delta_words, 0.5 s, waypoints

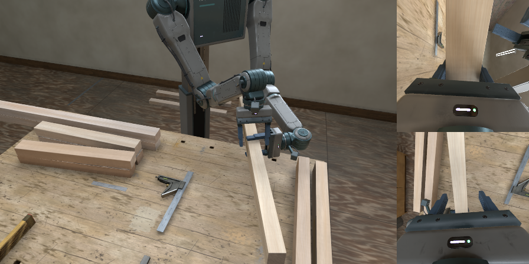R 187 629 785, 7 95 -30, -100 7 1, 76. L 191 718 870, -98 2 -18, -3 -100 6, 64. Camera 1743, 0 60 80, 100 0 0

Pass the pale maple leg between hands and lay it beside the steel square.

R right 4 down 11 near 1 tipaway 1 ccw 1 tipright 1 open 4 L left 8 up 16 near 50 tipaway 2 ccw 3 tipright 3 close 10
